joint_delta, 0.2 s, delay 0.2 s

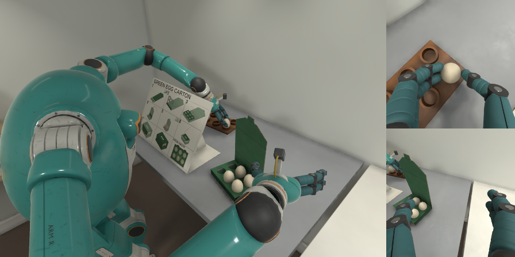R joints 7 72 19 109 110 -45 46, 506 -362 254, 71 60 -37, 68 -72 15, 126, tips 0 -75 145, 12 74 147, -12 74 146. L joints 85 67 -87 100 -119 42 -44, 596 218 53, 52 -19 -84, -35 -94 -1, 32, tips 0 27 145, 12 -21 147, -12 -23 147. Torso joints 461. Base. Camera 204 -693 644, 20 82 -54, 96 -27 -6

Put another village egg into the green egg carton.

Rt500499500i500500500m500500500 L504502502503505504498482t500489497i500504498m500507498 B500500500
